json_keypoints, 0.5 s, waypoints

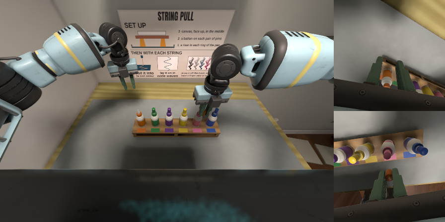R 412 -150 1057, 0 0 -100, 10 -100 0, 14. L 561 180 1071, 1 0 -100, 25 -97 0, 28. Base. Head 0 50. Camera 128 0 1407, 64 0 -77, 0 -100 0
{"right": {"points": [411.7, -150.6, 1176.7, 410.2, -133.4, 1056.8, 413.5, -166.8, 1056.7]}, "left": {"points": [560.1, 180.2, 1190.7, 567.5, 156.9, 1070.8, 555.3, 203.1, 1070.6]}, "base": [0.0, 0.0, 0.000], "head": [0.001, 0.879]}

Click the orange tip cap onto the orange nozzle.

{"right": {"points": [428.8, -13.0, 1188.0, 427.7, -2.4, 1068.1, 429.8, -22.3, 1068.0]}, "left": {"points": [595.5, 281.1, 1189.9, 602.9, 258.2, 1069.9, 590.8, 304.4, 1069.9]}, "base": [0.0, -0.1, 0.000]}
